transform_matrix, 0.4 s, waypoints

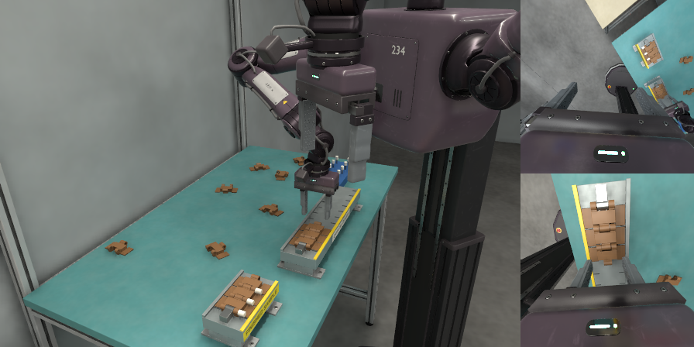R 202 -162 120, 0 1 -100, 64 -77 0, 55. L 438 265 481, 0 0 -100, 0 -100 0, 110. Base. Camera 716 699 684, -35 -85 -41, -92 39 -3
right matrix: 0.767 0.642 0.000 0.202 0.642 -0.767 0.006 -0.162 0.003 -0.005 -1.000 0.120; gripper: 0.055
left matrix: 1.000 0.000 -0.002 0.438 0.000 -1.000 -0.001 0.265 -0.002 0.001 -1.000 0.481; gripper: 0.110
base: 0.000 0.000 0.000

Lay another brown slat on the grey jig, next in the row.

right matrix: 0.766 0.642 0.000 0.200 0.642 -0.766 0.007 -0.164 0.004 -0.005 -1.000 0.120
left matrix: 1.000 0.000 0.000 0.435 0.000 -1.000 0.002 0.263 0.000 -0.002 -1.000 0.482
base: 0.032 0.014 0.093
